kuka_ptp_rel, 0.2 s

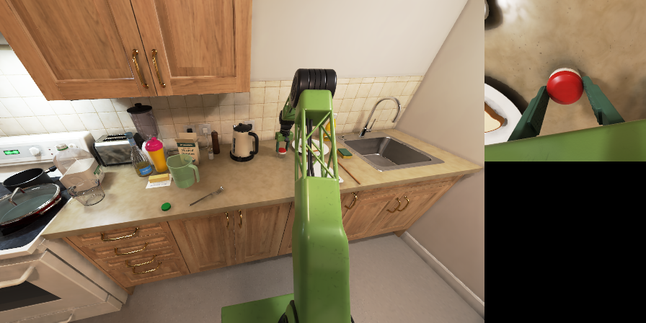R joints 15 47 81 0 53 161, 955 -245 963, 0 0 -100, -7 100 0, 60. Torso joints 628. Base. Head -9 35. Camera 26 182 1566, 81 -12 -58, -15 -99 0

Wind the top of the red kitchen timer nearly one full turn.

PTP_REL {A1 0.00, A2 -0.38, A3 -0.09, A4 -0.03, A5 0.41, A6 -0.15}
GRIP(76.4)
